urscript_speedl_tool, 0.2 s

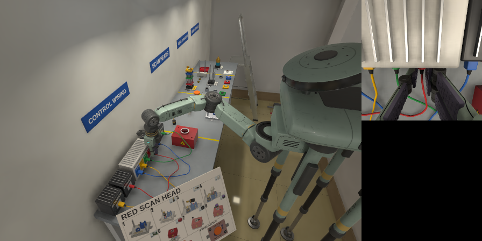R -196 769 725, -9 100 3, 31 0 95, 13. Base. Camera 1672, -3 61 79, 100 5 0

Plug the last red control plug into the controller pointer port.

speedl(in_tool([0.000, 0.000, 0.000, 0.00, 0.00, 0.00]), a=5)
rq_move(202)
set_base([-0.002, 0.000, 0.00])
